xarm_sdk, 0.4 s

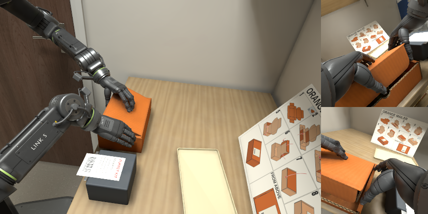R 411 -33 929, 17 39 -90, 93 -37 2, 81, tips 14 -10 102, 18 82 106, 3 89 106, -10 90 102, -24 88 86. L 419 78 944, 11 -39 -92, -81 50 -31, 75, tips 12 2 105, 18 -85 105, 3 -86 105, -10 -85 102, -23 -83 88. Base. Camera 394 -564 1442, 21 77 -60, 97 -21 7
right.set_servo_cartesian([410.9, -32.7, 928.6, 179.0, -25.2, 68.6])
right.set_gripper_position(850)
right.move_thumb(14.2, -9.6, 102.0)
right.move_index(17.7, 81.9, 105.9)
right.move_middle(2.9, 89.1, 105.7)
right.move_ring(-10.3, 90.3, 101.7)
right.move_little(-23.8, 87.7, 85.9)
left.set_servo_cartesian([418.7, 77.6, 944.3, -161.3, -14.9, -126.8])
left.set_gripper_position(789)
left.move_thumb(11.9, 1.8, 105.4)
left.move_index(17.9, -85.1, 104.9)
left.move_middle(3.2, -86.2, 105.1)
left.move_ring(-10.3, -84.9, 101.5)
left.move_little(-23.1, -83.3, 88.3)
base.move(0.0, 0.0, 0.0)

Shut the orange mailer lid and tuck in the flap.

right.set_servo_cartesian([411.2, -32.0, 921.5, 179.7, -24.7, 68.4])
right.set_gripper_position(711)
right.move_thumb(12.2, -6.5, 103.1)
right.move_index(16.1, 79.0, 106.4)
right.move_middle(2.9, 89.2, 105.7)
right.move_ring(-10.3, 90.4, 101.6)
right.move_little(-23.8, 87.8, 85.9)
left.set_servo_cartesian([386.2, 81.2, 946.3, -168.1, -14.8, -126.2])
left.set_gripper_position(689)
left.move_thumb(12.6, -3.4, 106.7)
left.move_index(17.9, -79.9, 106.1)
left.move_middle(3.1, -82.6, 105.0)
left.move_ring(-10.3, -82.3, 102.4)
left.move_little(-23.1, -80.3, 89.3)
